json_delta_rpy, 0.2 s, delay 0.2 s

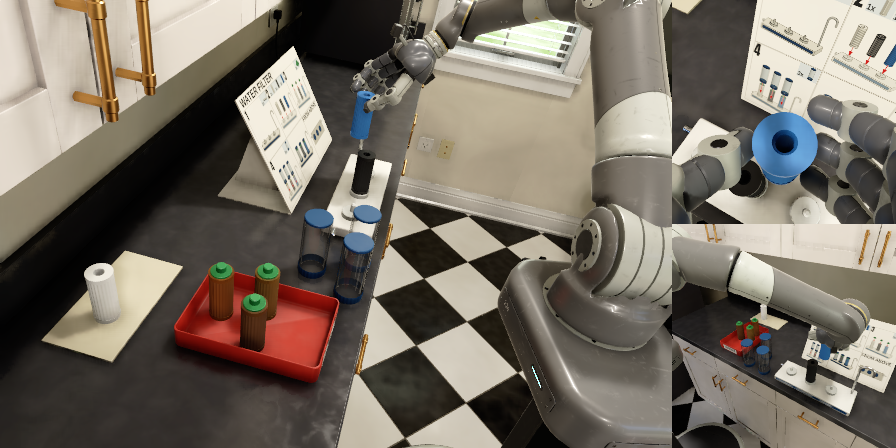R 331 -630 1181, 69 12 -71, 17 -99 0, 38, tips 0 -32 176, 30 25 178, 0 30 178, -30 25 178. Camera 518 470 1640, -12 -79 -60, -99 4 14

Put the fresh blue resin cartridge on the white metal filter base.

{"arm": {"position": {"x": -14.4, "y": -16.3, "z": -31.9}, "rotation": {"roll": -0.2, "pitch": -0.2, "yaw": -1.8}, "grip": 0.15}}
